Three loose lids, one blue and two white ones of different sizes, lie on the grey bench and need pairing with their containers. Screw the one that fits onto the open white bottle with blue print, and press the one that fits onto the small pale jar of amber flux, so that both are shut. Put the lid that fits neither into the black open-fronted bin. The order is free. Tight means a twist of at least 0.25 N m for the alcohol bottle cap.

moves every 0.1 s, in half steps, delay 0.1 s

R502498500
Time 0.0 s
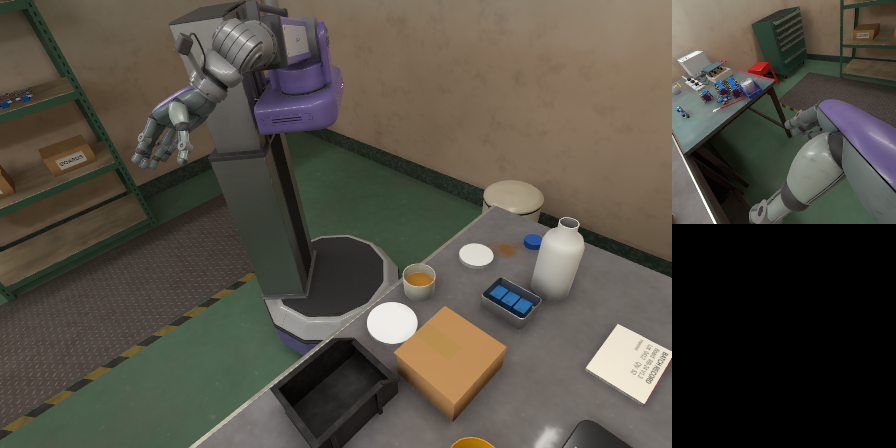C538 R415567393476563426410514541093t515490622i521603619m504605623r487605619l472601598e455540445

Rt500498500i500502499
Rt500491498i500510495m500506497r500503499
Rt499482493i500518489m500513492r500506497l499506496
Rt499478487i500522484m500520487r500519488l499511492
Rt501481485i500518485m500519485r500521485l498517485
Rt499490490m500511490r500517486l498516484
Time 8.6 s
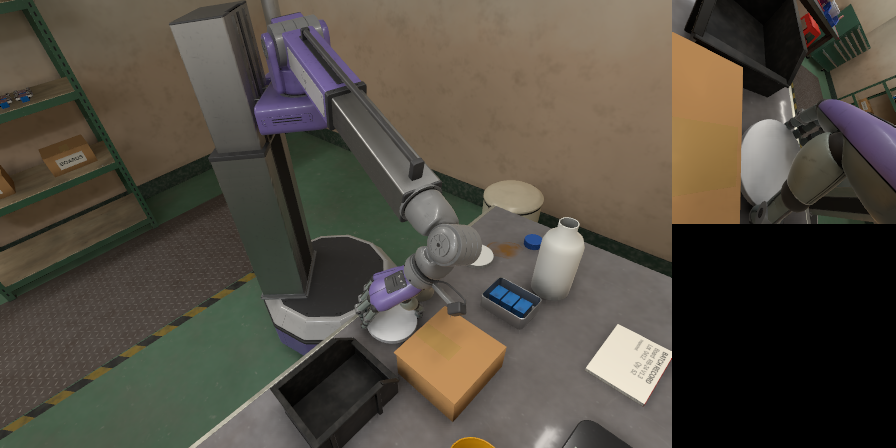C538 R505657369499598522400500492093t515490622i522601620m504599623r488595620l472594602e523601387

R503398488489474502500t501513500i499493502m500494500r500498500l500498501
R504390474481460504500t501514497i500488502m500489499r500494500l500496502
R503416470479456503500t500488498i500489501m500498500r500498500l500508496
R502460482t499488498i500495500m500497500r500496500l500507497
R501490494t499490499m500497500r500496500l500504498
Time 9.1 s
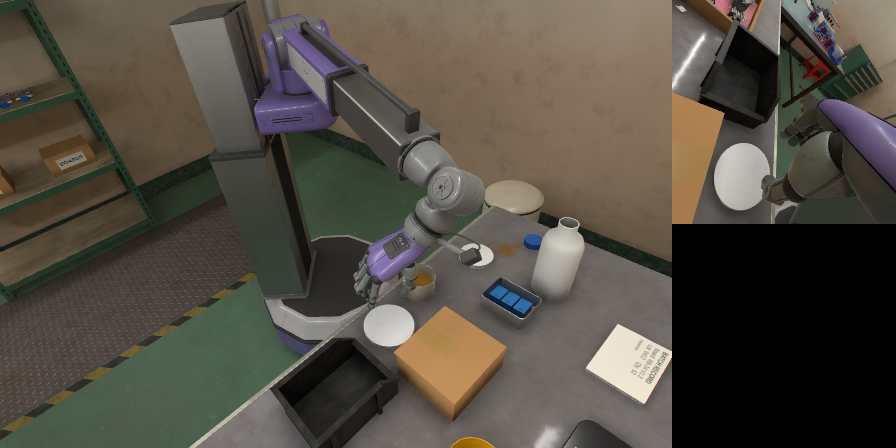C538 R505635365493599510405497468050t516518623i521583623m504583622r488591620l472593603e524582395

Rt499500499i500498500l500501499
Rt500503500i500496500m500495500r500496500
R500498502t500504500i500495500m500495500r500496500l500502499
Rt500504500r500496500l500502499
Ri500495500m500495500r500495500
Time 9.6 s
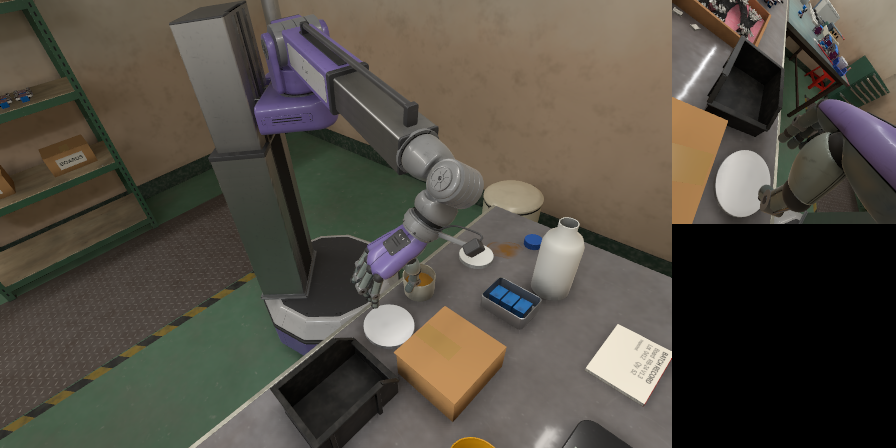C538 R505634364493599508407496465055t515509622i521578623m504579623r488586620l472599599e524581396

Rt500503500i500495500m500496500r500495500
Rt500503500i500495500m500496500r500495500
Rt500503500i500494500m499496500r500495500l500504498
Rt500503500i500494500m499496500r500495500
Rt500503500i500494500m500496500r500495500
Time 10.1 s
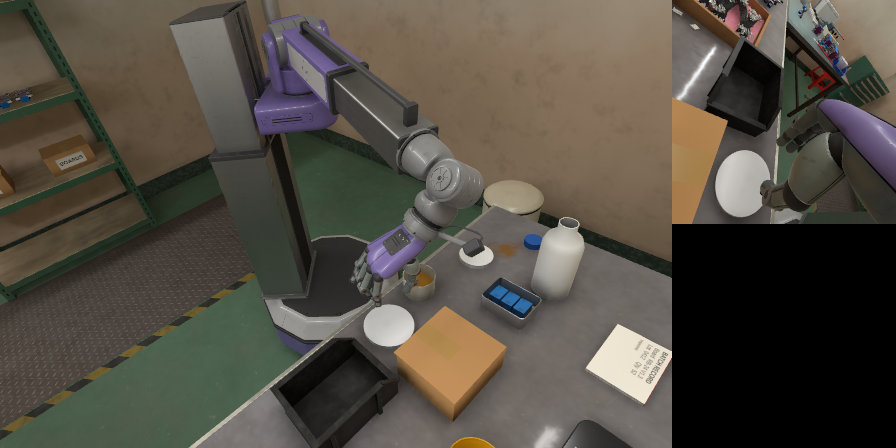C538 R505634364493599508407496465044t515513622i521572623m504573623r488579620l472600599e524581396

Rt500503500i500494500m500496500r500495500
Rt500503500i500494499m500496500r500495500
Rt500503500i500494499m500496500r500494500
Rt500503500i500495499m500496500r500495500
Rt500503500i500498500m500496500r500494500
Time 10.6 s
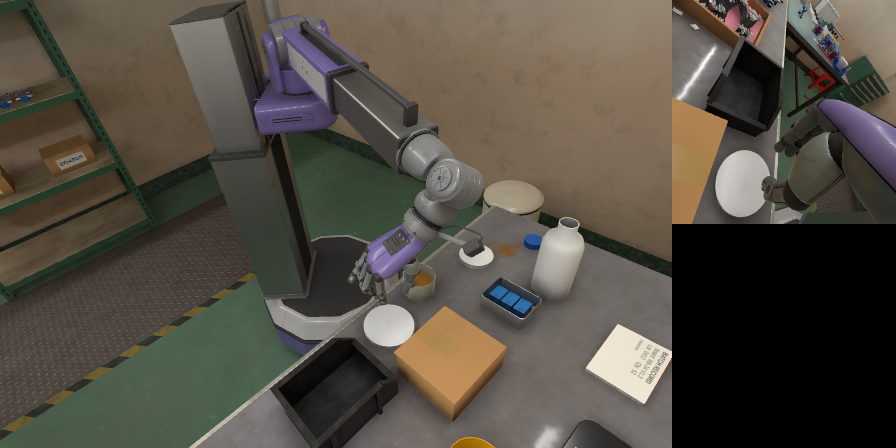C538 R505634364493599508407496465032t515517622i521563623m504567623r488572620l472604597e524581396

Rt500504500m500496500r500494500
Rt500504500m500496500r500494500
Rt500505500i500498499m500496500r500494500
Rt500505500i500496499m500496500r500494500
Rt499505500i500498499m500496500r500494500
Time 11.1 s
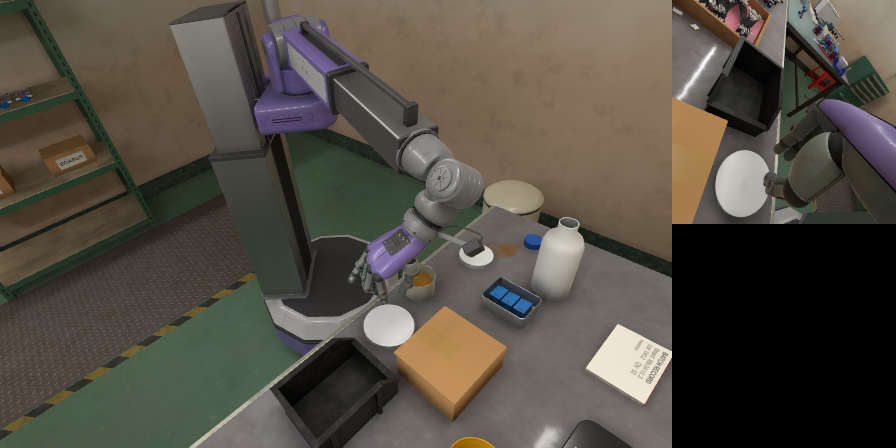C538 R505634364493599508407496465022t516523622i521559622m504560623r488562620l472604597e524581396

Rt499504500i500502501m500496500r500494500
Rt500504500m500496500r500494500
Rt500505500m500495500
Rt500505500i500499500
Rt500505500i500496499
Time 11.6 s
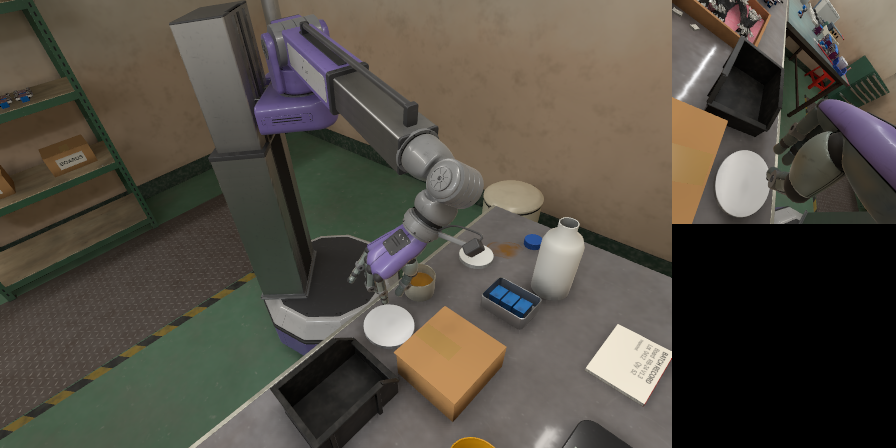C538 R505634364493599508407496465012t515530622i521560622m504554623r488553620l472604597e524581396

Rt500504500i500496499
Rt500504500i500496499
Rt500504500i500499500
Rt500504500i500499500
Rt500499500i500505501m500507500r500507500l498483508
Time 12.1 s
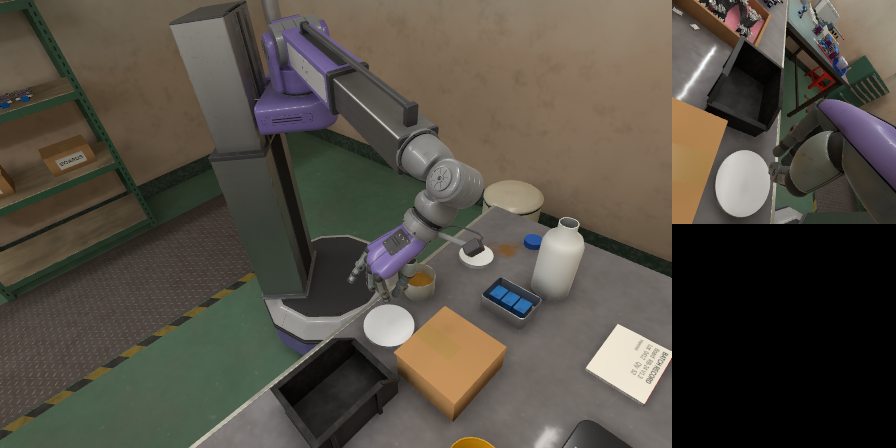C538 R505634364493599508407496465003t515536622i521555621m504551623r488552620l472604597e524581396

Rt500494500i500508502m500513502r500511500l501465511
Rt500490500i500511502m500517502r500513500l501470509
Rt500489500i500511501m500509500r500515500l502484504
Rt500489500i500509501m500509499r500508500l501498501
Rt500489500i500510500m500507498r500510500l501504500
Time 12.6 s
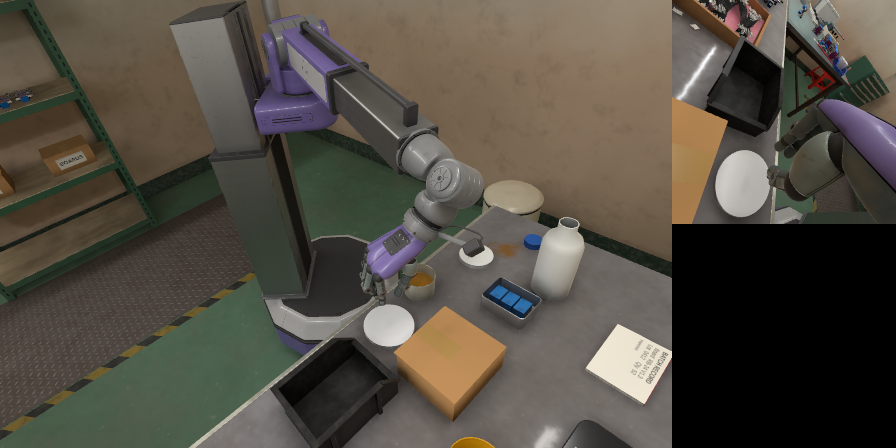C538 R505634364493599508407496465022t515529622i521566623m504567624r488566620l472573608e524581396

Rt500488500i500515500m500508500r500511500l500509498
Rt500488500m500510500r500513500l500508499
Rt500488500i500512499m500512500r500513500l500511497
Rt500490500i500510499m500513500r500512500
Rt500491500i500511498m500514500r500512499l500510497
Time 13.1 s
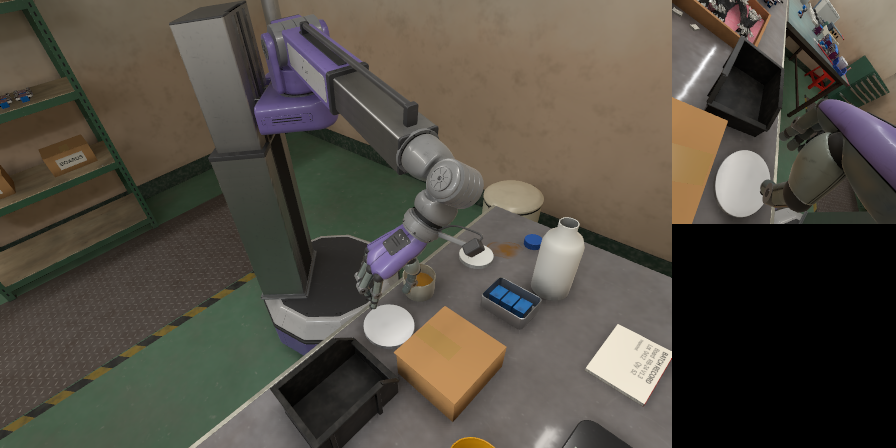C538 R505634364493599508407496465055t515512622i521584623m504580623r488583620l473583606e524581396

Rt500490500i500511498m500514500r500512499l500507497
Rt500488500i500511498m500514500r500510500l499510496
Rt500486499i500510497m500512499r500511500l499511495
Ri500508497m500512498r500511498l499510494
Rt500488496i500509496m500510496r500512496l500511493
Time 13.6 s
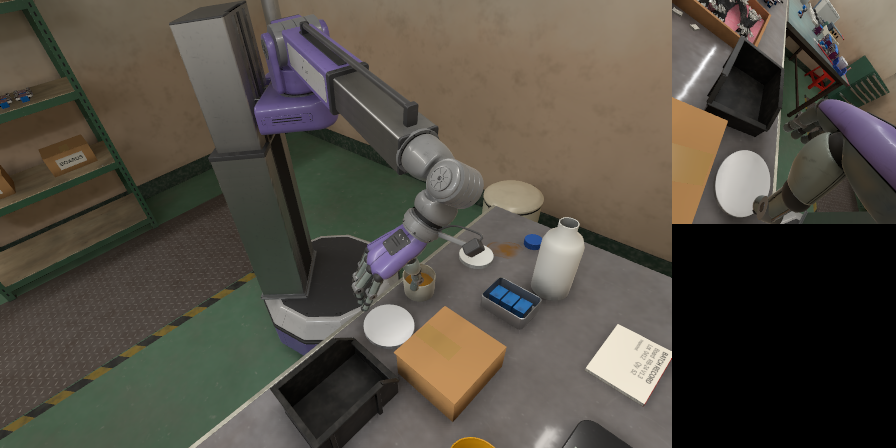C538 R505634364493599508407496465090t515496622i521600620m504601623r488601620l472597601e524581396

Rt499490496i500510495m500508496r500511494
Rt500487494i500511493m500508494r500512493l500509493
Rt502487494i500511492m500510493r500511492l499510491
Rt501487491i500513489m500511492r500511491l498512488
Rt499487490i500514488m500512491r500511490l497511488
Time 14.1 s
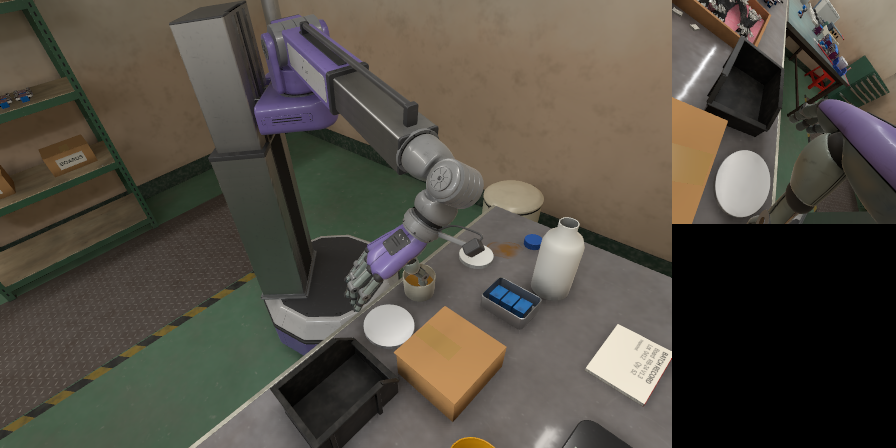C538 R505634364493599508407496465093t515478617i521615612m504615616r488619611l472612591e524581396

Rt499489493i500505496r500502498l499503497
R497514505504512499500t503502502i500493506m500496504r500493506l502494506
R493538511511528498500t501511507i500487510m501491508r500488509l502490511
R491570514515544497500t500511506i500491507m500489509r500492506l502491509
R488594518517550496500i500495503m500496503r500496503l500497503
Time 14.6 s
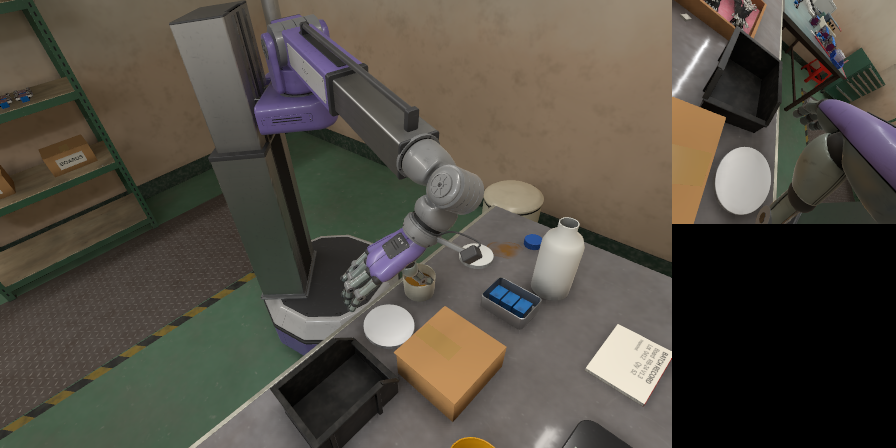C538 R505636364493599510405497469093t515468611i521621608m504623611r488623608l471617586e524584393

R488596516513542497500i500497502m500497502r500497502l500498502
R493580511509526498500
R497560505504514499500t500501500
R500542502502506499500t500502500
R500522502t500501500i500499500m500499500
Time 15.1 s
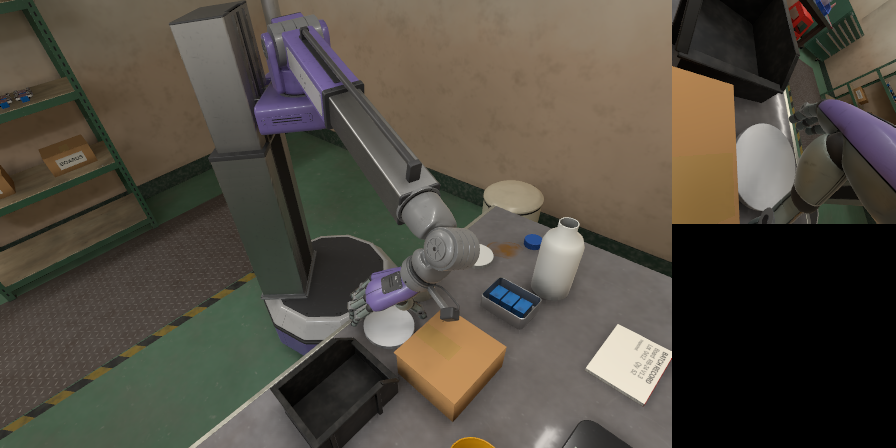C538 R503658368501598522400501502093t515478616i521613614m504615618r488615614l471610592e522602383

R500508502t500499500i500501500m500500499r500501500l500501499
Rt500501500i500501500m500499500r500500501l500500499
Rm500501500
Rm500500501r500499500
Rt500502501i500495502m500499501r500495502l500498502
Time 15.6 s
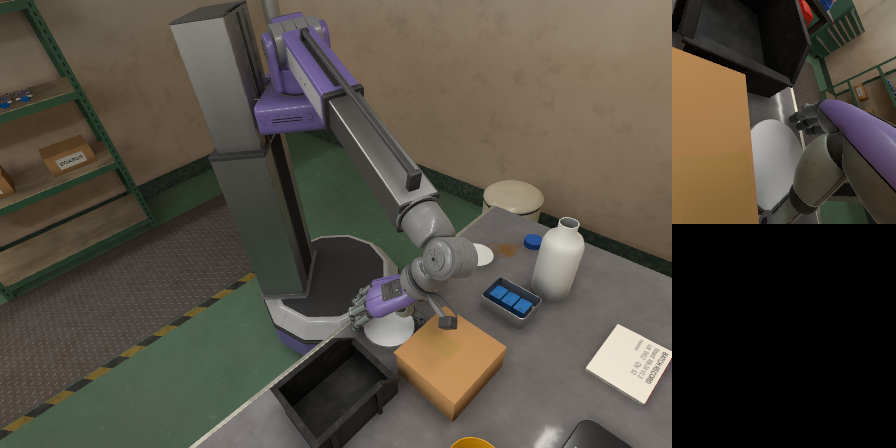C538 R503661368502597522400501502093t515480617i521613614m504614617r488615614l471610592e521605383

Rt500504503i500492504m500495503r500492504l500495505
Rm500494503r500495503l500494505
Ri500496503m500495503r500496502l500495504
Rt500502501i500496502m500495503r500496502l500495503
Rt500503501i500496502m500495502l500496503
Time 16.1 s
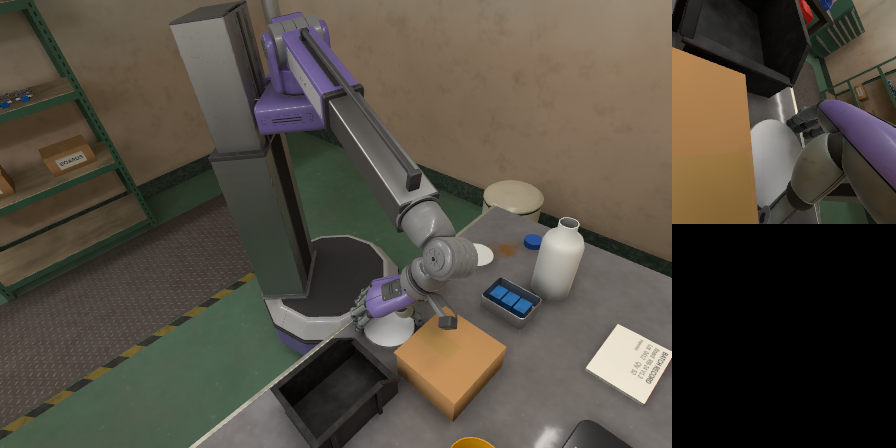C538 R503661368501598522400501502093t515484619i521606618m504609621r488608618l471604597e521605383

R500500502t500503501i500495502m500494501r500497501
Rt500505502m500494501r500496500
R500504502t500506502i500497501r500495500l500498501
Rt500506502i501500500r500495500l501497502
R501504502t500501500m500494501r500495500
Rr500495500l501500500
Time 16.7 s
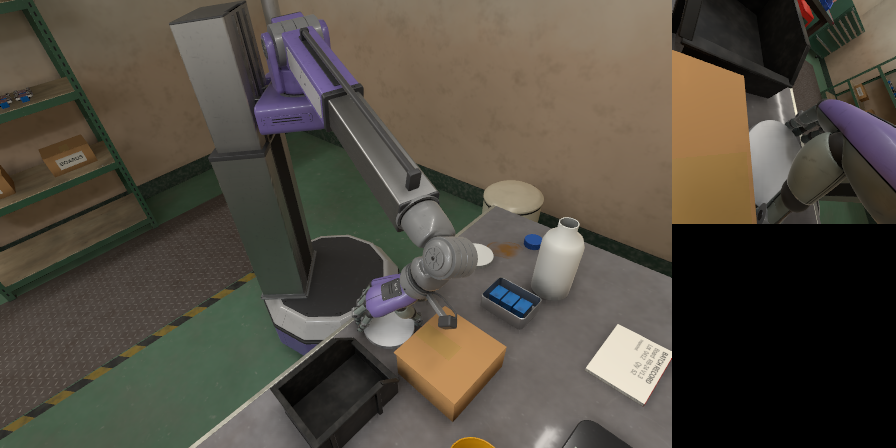C538 R503661368502598522400501502093t515487621i521602619m504604622r488600619l472599600e521604382

R500502502r500495500l500499500
Rm500494500r500495500l500497502
Rm500494500r500495500l500498501
R501504502m501494500r500495500l500503499
Rm501493500r500495500l500502499
Rm501493501r500499500l500499501
Rt500503501i500499500m500498501r500505500
R501502502t500512502i499495501m500496501
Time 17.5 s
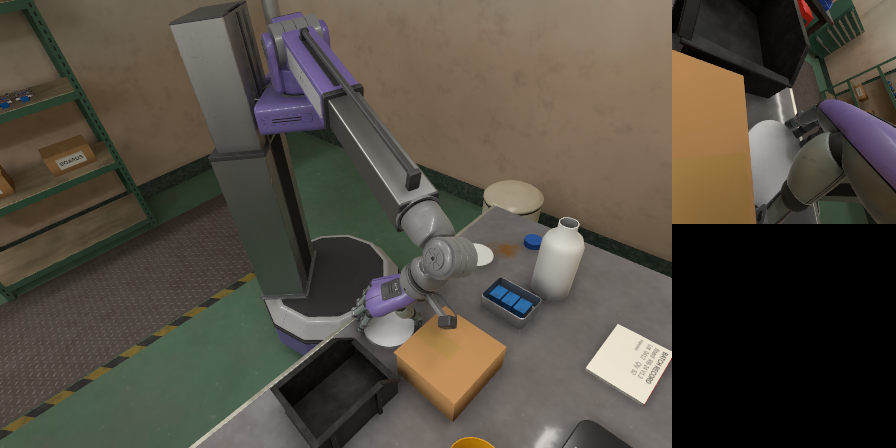C538 R503661368501598522400501502093t515486621i522603619m504599622r488590619l472597601e521604383

Rt500521503i499491502m500493501
R500504502t501525503i499489503m500491501r500501500
Rt501523503m501490501r500498500
hold
R500504502r500499500
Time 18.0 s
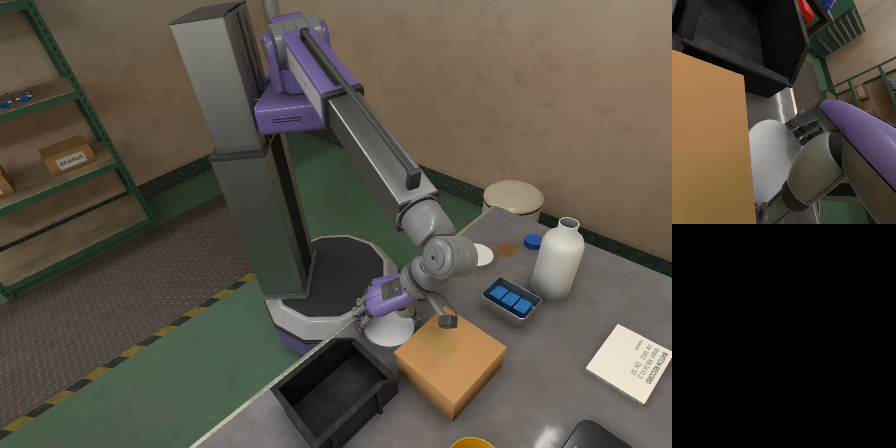C538 R503660368502598522400501502093t514489621i521601620m503600623r488595619l472595602e521604383

Rr500502500
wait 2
Rr500498500
R500502502
R500498502
R500496502i500490503r500501500
R500492502
R500488502
R500484502
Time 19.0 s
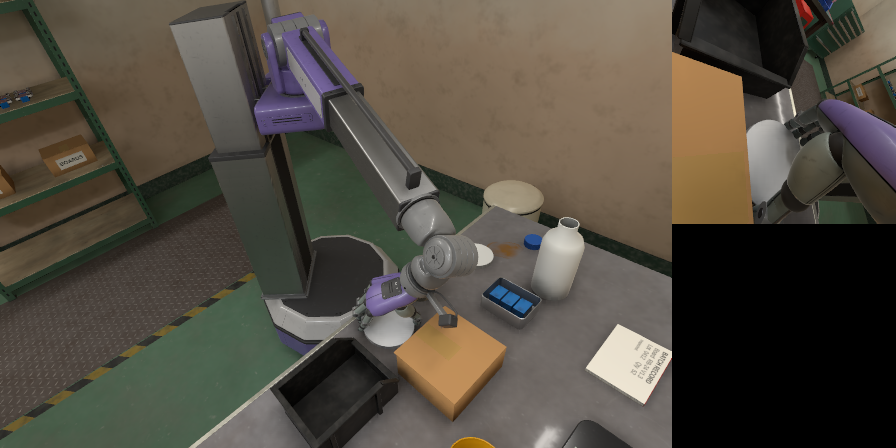C538 R503660368502598522400501502093t515489622i522601620m504599623r488594619l472595602e521604383

R500482500
R500484500
hold
hold
hold
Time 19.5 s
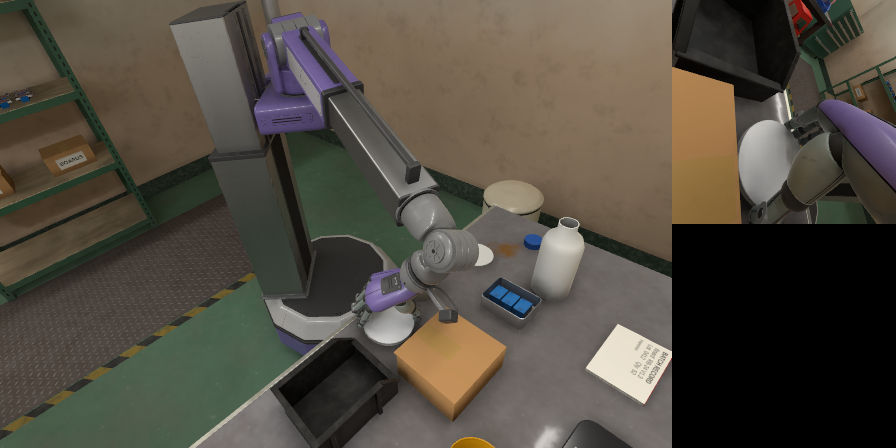C538 R503657368501597522400501502093t515489622i522601620m504599623r488595619l472595602e521601383

R500482502498496501500
R501462502496490501500
R504436499491480502500
R505418495489470504500
R507408489482458506500
R508412483480452506500
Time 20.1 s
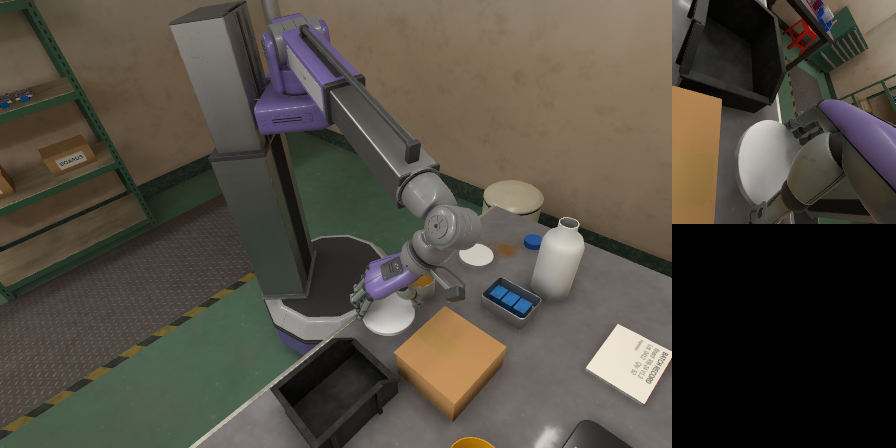C538 R503646367498598517401499490093t515489622i522601620m504599623r488595619l472595602e523591388

R507426479479450503500
R502444476477448501500
R496464474475448500500
R490480473476446498500
R484498470476448497500
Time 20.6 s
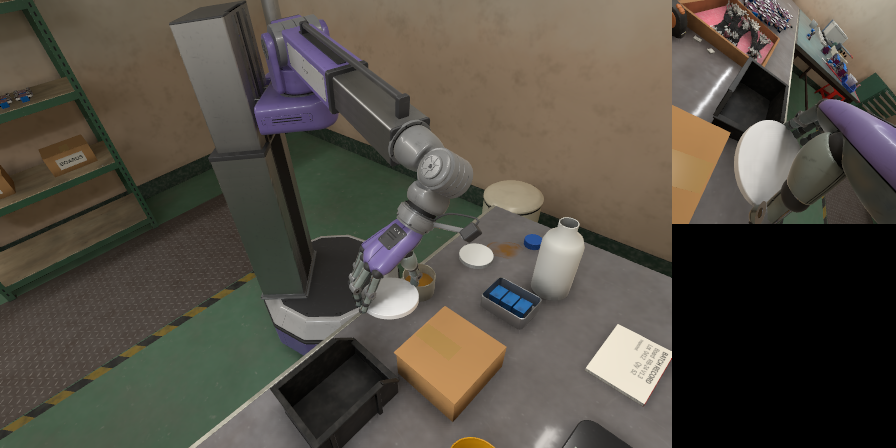C538 R504630361492600497414492450093t515489622i522601620m504599623r488595619l472595602e520579402

R479514468477448493500
R475530465478448491500
R472538463478448489500
R471540465480452489500
R474534471482460490500
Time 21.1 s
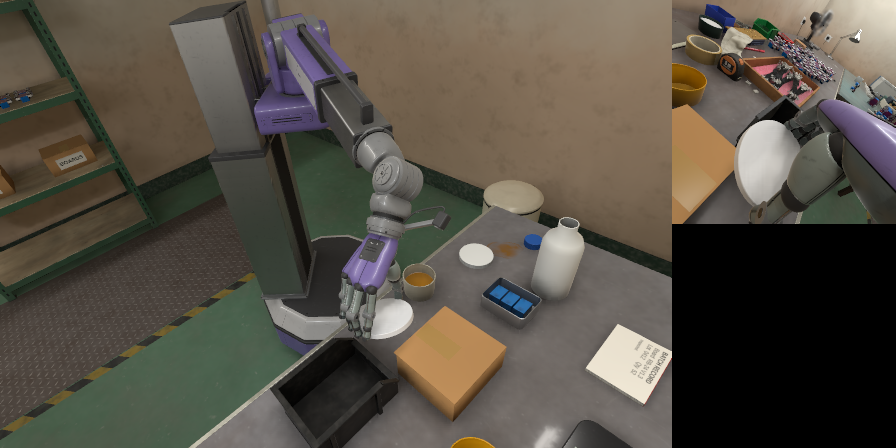C538 R500633352501598480439485422093t515489622i522601620m504599623r488595619l472595602e503585410

R483522484487476493500
hold
R498502500498498500500
hold
hold
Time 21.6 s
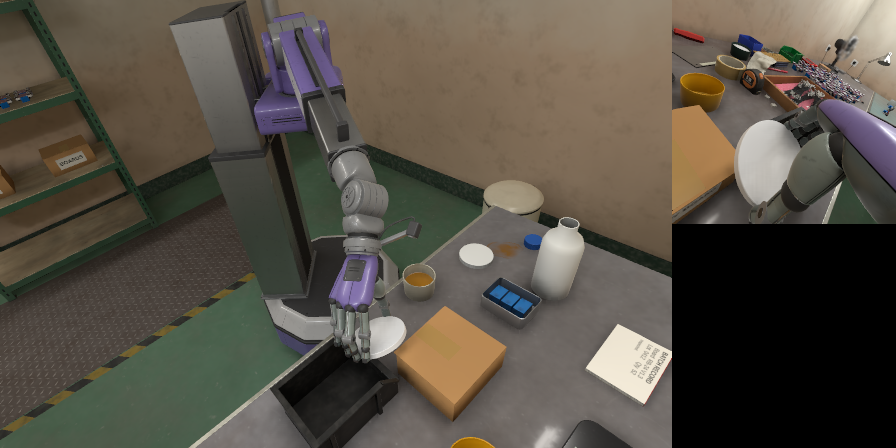C538 R496638347512595472458479412093t515489622i522601620m504599623r488595619l472595602e493592411

hold
R484504488
R469510474
R459514466
R458514468
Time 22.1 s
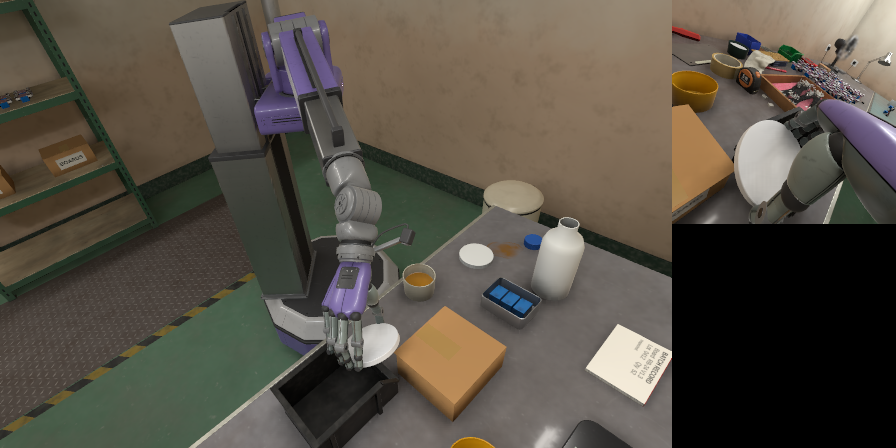C538 R493640344512595472458479412093t515489622i522601620m504599623r488595619l472595602e490593408

R456514467t499522502m500491500r500499500
R458514468
R460518468
R466524471
R474536480t501521503r500501500
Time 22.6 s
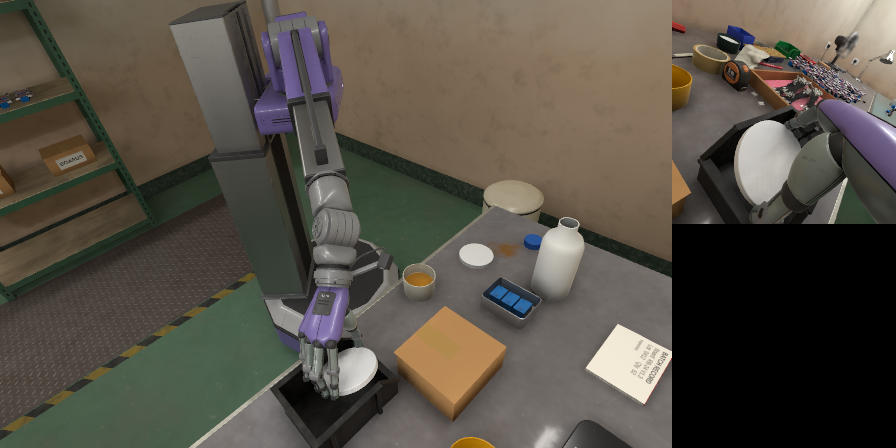C538 R482645335512595472458479412093t514490622i522601620m503599623r488594619l472595602e482597400

R484546488501502502500
R494540492510504509500
R499528494521506515500
R503520495526508518500r500499500
R505516495528508521500
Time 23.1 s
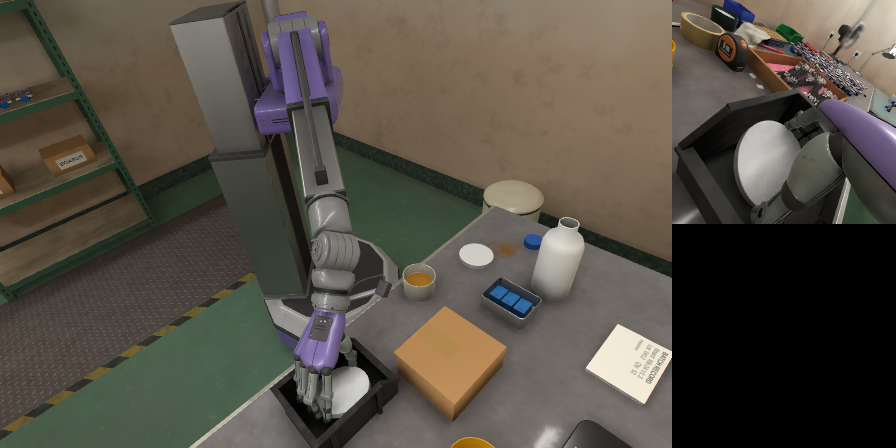C538 R479654332505598480457485411093t515489622i522601620m503599623r488595619l472595602e481603393

R505514495528508521500
R505512497528508521500
R507512497526508520500r500501500
R505510497525506518500
R503508497519506515500
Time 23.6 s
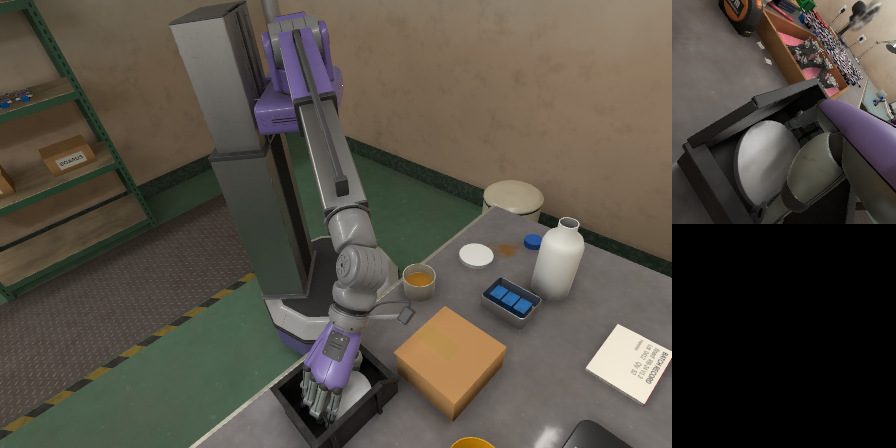C538 R480658332487599503452497412093t515489622i522601620m503599623r488594619l472595602e491602381

R502504499514504511500
R502502500t500522502r500499500
hold
hold
Rt500516502i500493502m500493501
R500496502t500505501i500497501m500498500
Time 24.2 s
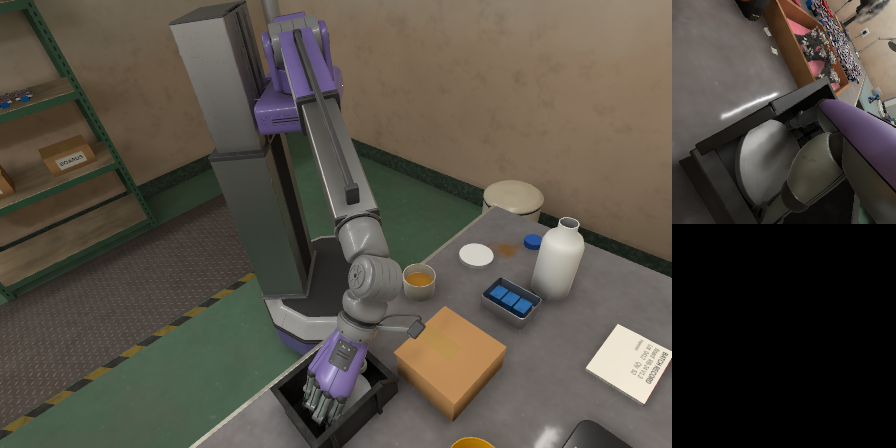C538 R480659331481598512450501413093t515490622i522601620m503599623r488594619l472595602e495603375

Rt500499500i500501500m500501500r500501500
Rl500501500
Rt500499499r500502500
R501490502t500499499i500501500m500501500r500502500l500502499
R501456502t500497498i500502499m500503500r500504500l500503499
R501418502t497495497i500508496m500506500l500505497
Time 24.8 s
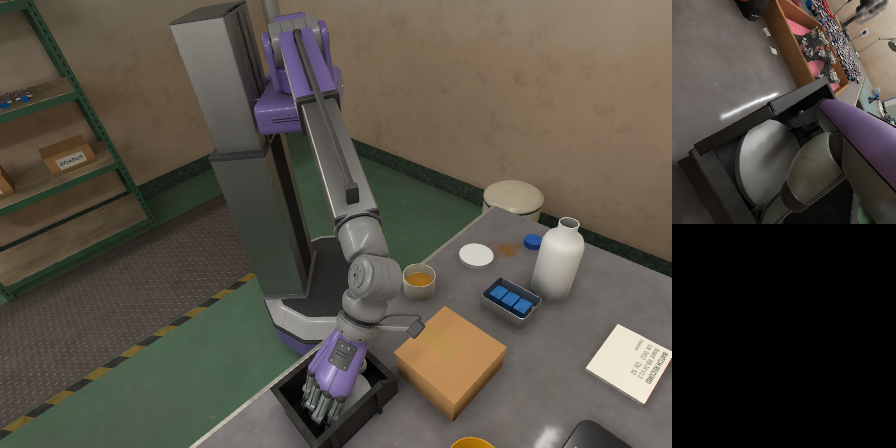C538 R479659331481598512450501413093t515487621i522603619m503601622r488596619l472596601e495603375

R500382502500502498500t499496497i500505497m500508498r500507500
R503370507497504497500t500499499m501506498r500509498l500507496
R522382530486506491500t502501501r500508498
R546412560473508485500t501503502r500507498
R565460589461508481500
